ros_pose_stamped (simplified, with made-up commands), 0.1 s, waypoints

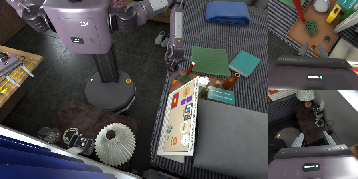R 307 -324 356, 40 58 -71, 82 -57 0, 70. L 110 565 159, -12 45 -88, 97 26 0, 38. Base. Camera 717 295 973, -51 -3 -86, -4 100 -1
right_pose: {position: {x: 0.3068, y: -0.3243, z: 0.3556}, orientation: {x: -0.817, y: -0.431, z: -0.339, w: 0.177}}
right_gripper: {position: 0.0695}
left_pose: {position: {x: 0.1102, y: 0.5646, z: 0.1591}, orientation: {x: -0.590, y: -0.771, z: -0.147, w: 0.192}}
left_gripper: {position: 0.0384}
base: {forward: 0.0000, left: 0.0000, turn_left: 0.000}

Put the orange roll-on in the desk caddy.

right_pose: {position: {x: 0.3074, y: -0.3248, z: 0.3553}, orientation: {x: -0.818, y: -0.428, z: -0.339, w: 0.178}}
left_pose: {position: {x: 0.1092, y: 0.5640, z: 0.1593}, orientation: {x: -0.595, y: -0.766, z: -0.148, w: 0.190}}
left_gripper: {position: 0.0084}
base: {forward: 0.0001, left: 0.0004, turn_left: 0.000}
